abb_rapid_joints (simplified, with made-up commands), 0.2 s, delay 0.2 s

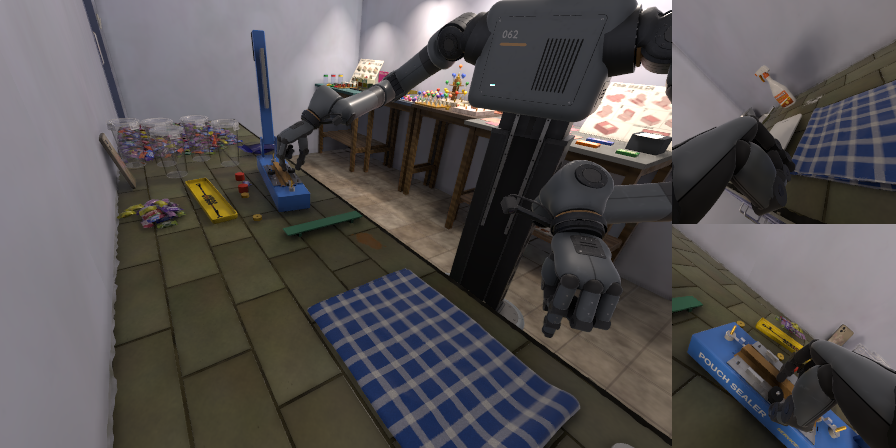R joints -24 56 3 115 27 -46 40, 475 -483 76, 12 -2 -99, 95 -27 13, 17, tips 17 23 124, 26 70 125, 6 44 75, -13 40 67. L joints 15 43 -43 104 -15 -71 84, 599 253 72, 31 15 -94, -85 -40 -34, 0, tips 24 -44 81, 24 -47 124, 6 -44 75, -13 -41 67. Torso joints 660. Base. Camera 1031 228 395, -64 -59 -50, -69 72 4
T_ROB_R: MoveAbsJ [-23.9,56.1,2.8,115.2,26.8,-46.4,40.4], v10, fine, tool0;
T_ROB_R: g_MoveTo 17.0;
T_ROB_R: Set_thumb [16.8,23.1,123.7];
T_ROB_R: Set_index [25.6,69.6,124.8];
T_ROB_R: Set_middle [5.6,43.6,75.1];
T_ROB_R: Set_ring [-13.1,40.3,66.7];
T_ROB_L: MoveAbsJ [14.8,43.4,-43.1,104.3,-15.4,-70.6,83.6], v10, fine, tool0;
T_ROB_L: g_MoveTo 0.0;
T_ROB_L: Set_thumb [23.7,-43.6,80.8];
T_ROB_L: Set_index [23.5,-47.4,123.9];
T_ROB_L: Set_middle [5.6,-44.1,74.8];
T_ROB_L: Set_ring [-13.1,-40.7,66.7];
Set_torso [660.2];
Set_base [0.0,0.0,0.0];

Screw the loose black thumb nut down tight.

T_ROB_R: MoveAbsJ [-23.5,79.9,-0.6,109.0,73.8,-31.1,0.5], v500, fine, tool0;
T_ROB_R: g_MoveTo 16.9;
T_ROB_R: Set_thumb [16.9,23.3,123.0];
T_ROB_R: Set_index [25.4,69.2,124.8];
T_ROB_R: Set_middle [5.6,43.6,74.9];
T_ROB_R: Set_ring [-13.2,40.6,66.7];
T_ROB_L: MoveAbsJ [14.8,43.4,-43.1,104.4,-15.3,-70.6,83.6], v10, fine, tool0;
T_ROB_L: Set_thumb [23.7,-44.0,80.9];
T_ROB_L: Set_index [23.3,-46.8,123.9];
T_ROB_L: Set_middle [5.6,-43.9,75.4];
T_ROB_L: Set_ring [-13.5,-40.7,66.6];
